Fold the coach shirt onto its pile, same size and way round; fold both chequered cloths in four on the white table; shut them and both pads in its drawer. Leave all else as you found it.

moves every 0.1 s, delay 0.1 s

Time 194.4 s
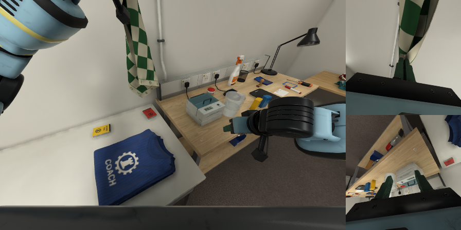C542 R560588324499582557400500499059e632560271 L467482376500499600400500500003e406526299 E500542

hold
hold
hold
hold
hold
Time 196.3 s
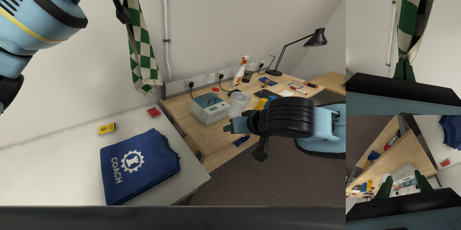C542 R560588324499582557400500499059e632560271 L467482376500499600400499500003e406526299 E500542

B494524515
B494527517
B493530518
B492531519
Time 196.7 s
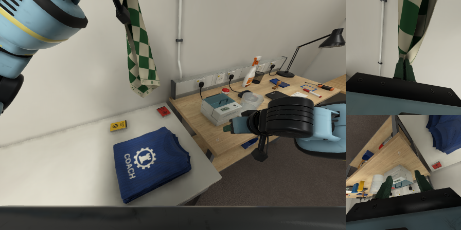C542 R560588324499582557400500499059e634560271 L467482376500499600400500500003e408526300 E500542

B492534520
B491535522
B491537523
B491537523
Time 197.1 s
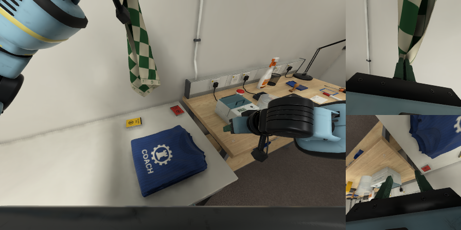C542 R560588324499582557400500499059e635560271 L467482376500499600400500500003e409526300 E500542

B491538523
B490539524
B490540525
B490540524
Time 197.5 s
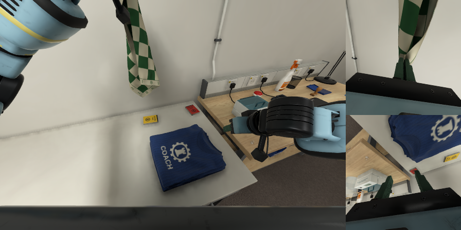C542 R560588324499582557400500499059e635560270 L467482376500499600400499500003e409526300 E500542

B491538523
B491537523
B491536523
L501500500 B491535522
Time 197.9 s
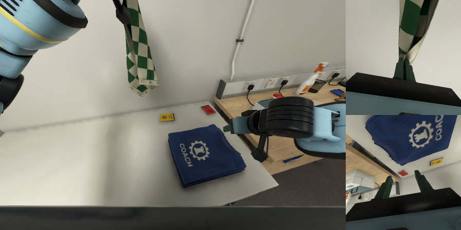C542 R560588324499582557400500499059e632560271 L467482376500499600400500500003e406526299 E500542

B492534520
B492531519
B493529518
B494526516
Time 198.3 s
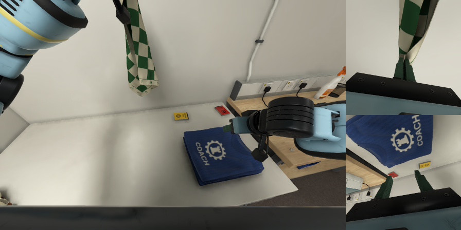C542 R560587324500582557400500499059e635560271 L467482376500499600400500500003e409526300 E500542

B495523514
B495520512
B496517510
B497514508
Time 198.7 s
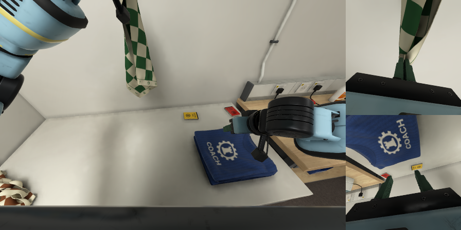C542 R560587324500582557400500499059e634560271 L467482376500499600400500500003e408526300 E500542

B498510507
B498506504
hold
B500501501
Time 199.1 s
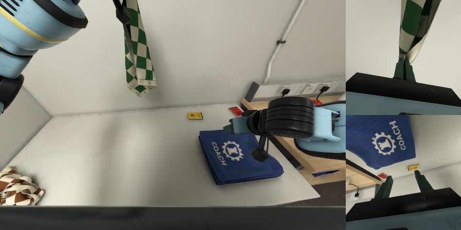C542 R560587324500582557400500499059e633560271 L467482376500499600400500500003e406526299 E500542

B500501501
B500503501
B499504502
B499505503
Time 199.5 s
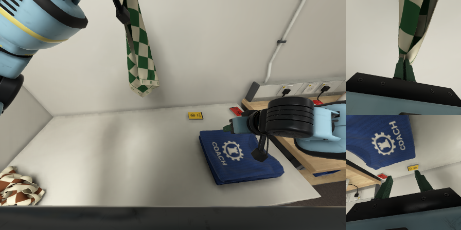C542 R560588324499582557400500499059e632560271 L467482376500499600400499500003e406526299 E500542

B499505503
B499506504
B498507504
B498508505
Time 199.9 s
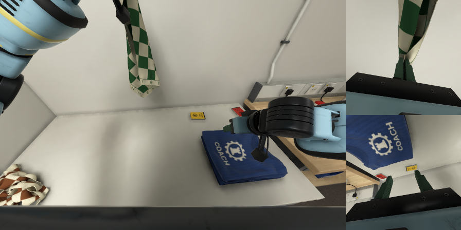C542 R560588324499582557400500499059e633560271 L467482376500499600400499500003e406526299 E500542

B498508505
B498509506
B498510506
B498510506
